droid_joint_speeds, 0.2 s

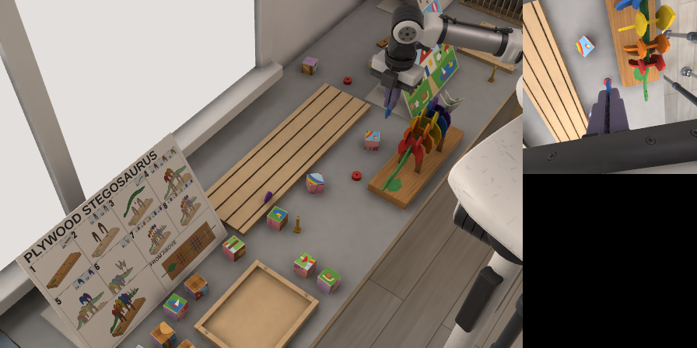R joints 79 110 -68 119 118 -98 120, 604 -91 230, 0 1 -100, -97 -26 -1, 3. Torso joints 529. Base. Camera -103 800 1232, 53 -38 -75, -59 -81 -1

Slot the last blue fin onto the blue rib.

[0.58, -0.11, 0.33, -0.11, 0.07, -0.38, -0.55, 1.00, 0.000, 0.000, 0.000, 0.00]
